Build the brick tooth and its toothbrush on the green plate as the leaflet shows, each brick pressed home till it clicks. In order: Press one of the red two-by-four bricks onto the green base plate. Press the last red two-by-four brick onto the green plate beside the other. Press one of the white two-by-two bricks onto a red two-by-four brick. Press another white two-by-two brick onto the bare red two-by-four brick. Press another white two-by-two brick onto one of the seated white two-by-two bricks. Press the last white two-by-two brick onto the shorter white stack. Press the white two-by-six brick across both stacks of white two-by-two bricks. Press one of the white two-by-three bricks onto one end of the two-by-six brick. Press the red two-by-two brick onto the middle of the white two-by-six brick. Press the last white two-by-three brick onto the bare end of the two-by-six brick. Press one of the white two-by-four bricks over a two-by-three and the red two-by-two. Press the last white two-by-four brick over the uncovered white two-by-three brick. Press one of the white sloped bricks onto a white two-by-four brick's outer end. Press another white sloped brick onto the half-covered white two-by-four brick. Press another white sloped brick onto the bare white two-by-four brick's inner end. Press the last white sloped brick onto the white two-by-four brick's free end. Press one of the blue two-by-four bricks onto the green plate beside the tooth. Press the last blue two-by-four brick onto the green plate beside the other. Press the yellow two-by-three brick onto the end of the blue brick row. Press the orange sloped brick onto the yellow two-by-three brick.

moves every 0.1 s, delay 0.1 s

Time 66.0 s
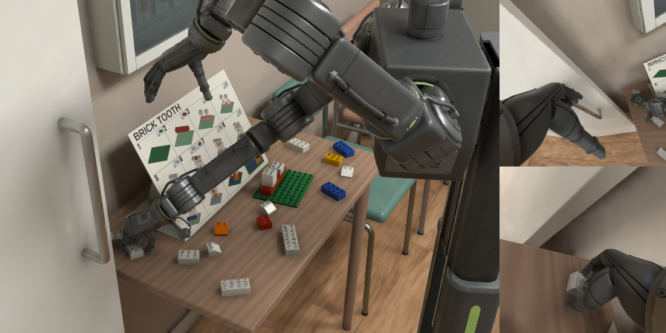C534 R435763556479596516405483475024t511512604i513561606m505536562r492534555l482532550e525685580 L472638515500600500600500490080t513510603i518411604m503410605r489410602l476412586e516579441

Rt501505500
R501501501t501505500
Rt502505500i500497500
Rt502505500i500494500
hold
Rt501505500
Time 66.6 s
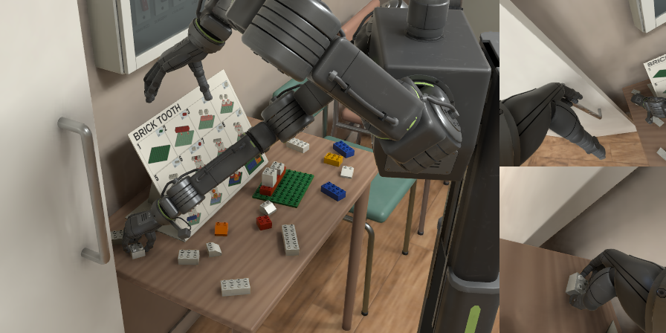C534 R435763557479596516405483475019t511515604i513557606m505536562r492534555l482532550e525685580 L472638515500600500600500490080t513510603i518411604m503410605r489410602l476412586e516579441

Ri500496499
Rt502506499i501494498m500500498r500500498l500501498
Rt502507499i501493498m500500497l501500498
Rr500500497
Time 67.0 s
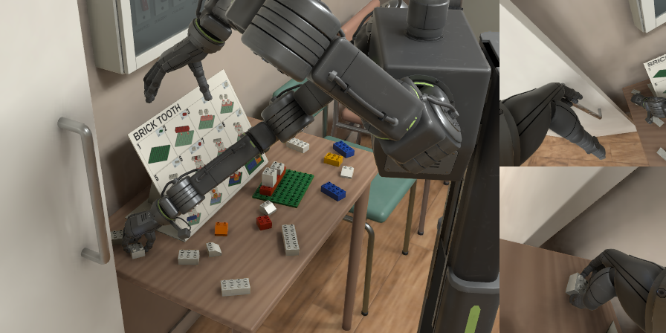C534 R435763557479596516405483475018t511515604i513556605m506537560r492534554l482533548e525685580 L472638515500600500600500490080t513510603i518411604m503410605r489410602l476412586e516579441

Rm500500497l500500498
Rr499500498
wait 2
R501493501m500500499r500501499l500501499
R504485501e503499520
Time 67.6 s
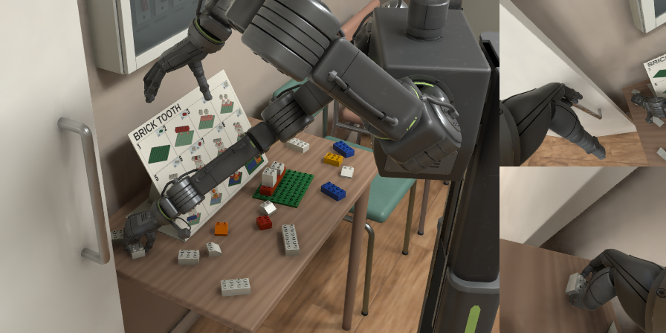C534 R435763557479596516405483475018t512515604i513556605m506537558r491534551l482533546e525685580 L472638515500600500600500490080t513510603i518411604m503410605r489410602l476412586e516579441

R515474502499502501500t500506499i500495499e512502539
R531467505499504500500
R551468508500507500500
R565472513500509500500i501494499
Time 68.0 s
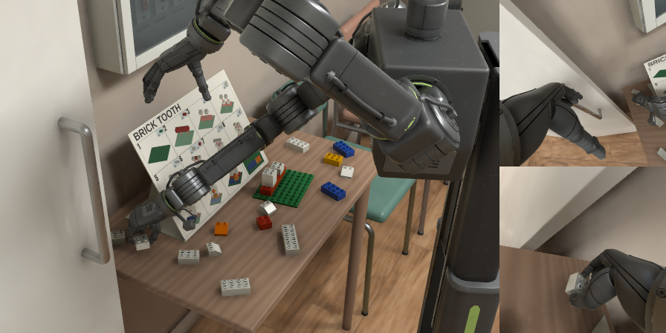C534 R445753558479596517404483480018t512516604i512557605m506537557r492535551l482534546e532686595 L472638515500600500600500490080t513510603i518411604m503410605r489410602l476412586e516578441

R572478521500511500500
R573483530500513500500e551504548
R570486539500514500500e550497547
R566488546500514500500t500507499
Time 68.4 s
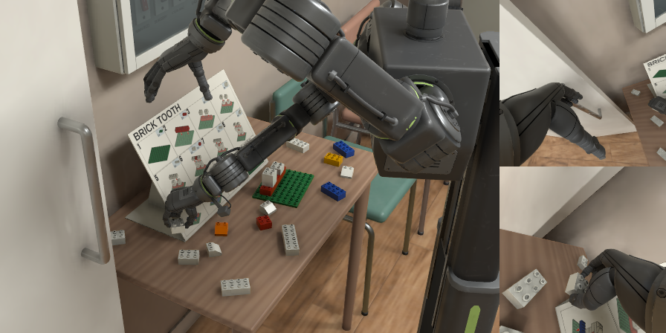C534 R465748566481596519402482492018t512516604i513557606m506537557r492535551l482534546e549688611 L472638515500600500600500490080t513510603i518411604m503410605r489410602l476412586e516579441

R563489552500514499500
R560489555501514499500i501493498
R558489558501515499500
R556490559501515500500e541467539
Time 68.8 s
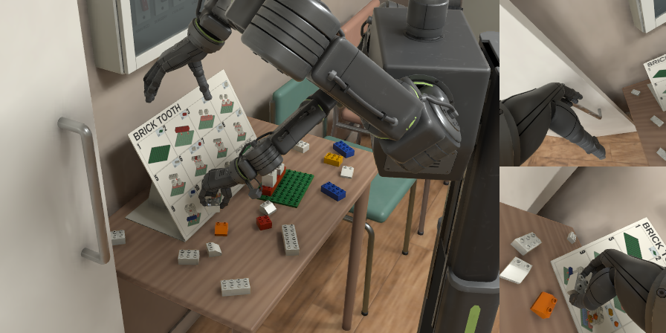C534 R485745583485596522402483507018t512516604i513556605m506537557r492535551l482534546e565683625 L472638516500600500600500490080t513510603i518411604m503410605r489410602l476412586e516579441

R554490561500515500500
R553491562500515500500
R551492563500515499500
R550494564501515499500
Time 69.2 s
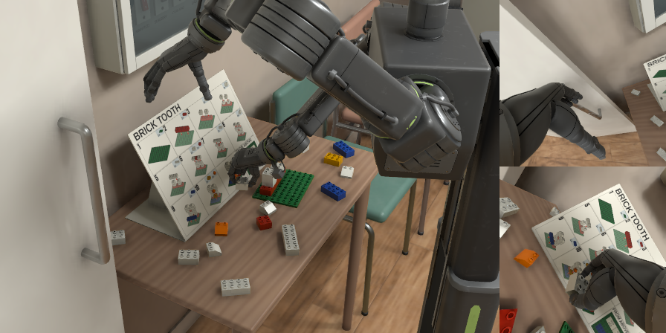C534 R502742603488597523404483524018t512516604i513556605m506537557r492535551l482534546e577669637 L472638516500600500600500490080t513510603i518411604m503410605r489410602l476412586e516578441

R547496566501516499500
R544499567501517500500
R537505566501517500500
R530511561501516500500
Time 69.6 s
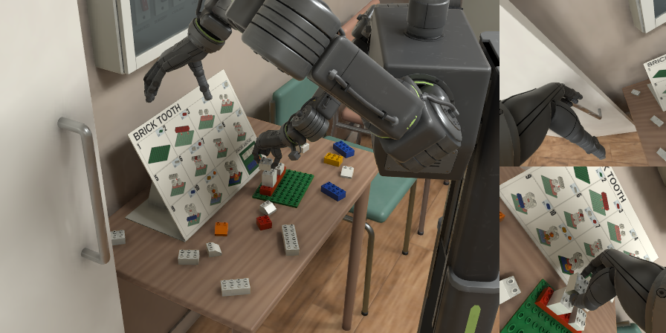C534 R517742625493596525410483540018t512516604i513556605m506537557r492535551l482534546e583654644 L472638516500600500600500490080t513510603i518411604m503410605r489410602l476412586e516579441

R521516546501512500500
R513519530501508500500
R507518515
R504515506t500506499i501494499
